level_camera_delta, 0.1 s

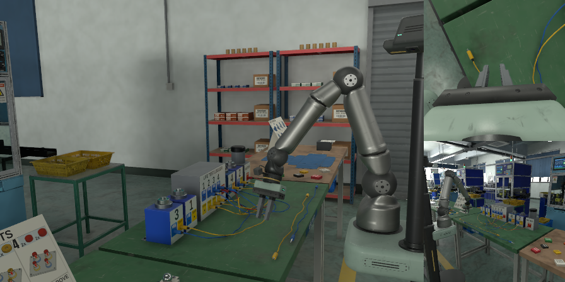R 169 474 1307, -29 91 -31, -73 0 68, 24. Base. Camera 587, 0 15 99, 100 3 0

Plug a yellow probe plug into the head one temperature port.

R515511450500483500500 B500500500
